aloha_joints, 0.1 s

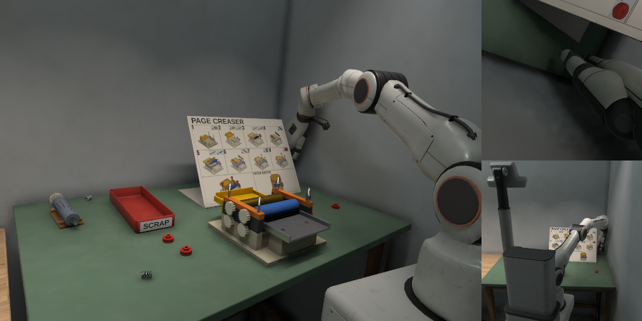R joints 17 57 41 -18 58 -116, 884 -309 118, 34 -74 -58, 40 67 -62, 42, tips 79 148 105, 38 204 137, 6 218 145, -25 206 138, -57 174 121. Torso joints 429. Base. Camera -150 534 335, 87 -45 -20, -44 -89 8
[0.289, 0.992, 0.708, -0.318, 1.008, -2.030, 0.31, 0.079, 0.148, 0.105, 0.038, 0.204, 0.137, 0.006, 0.218, 0.145, -0.025, 0.206, 0.138, -0.057, 0.174, 0.121, 0.429, 0.000, 0.000, 0.000]

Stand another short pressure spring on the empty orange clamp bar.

[0.291, 0.987, 0.743, -0.299, 0.971, -2.028, 0.31, 0.079, 0.148, 0.106, 0.038, 0.204, 0.138, 0.006, 0.217, 0.145, -0.025, 0.206, 0.138, -0.057, 0.175, 0.121, 0.429, 0.000, 0.000, 0.000]
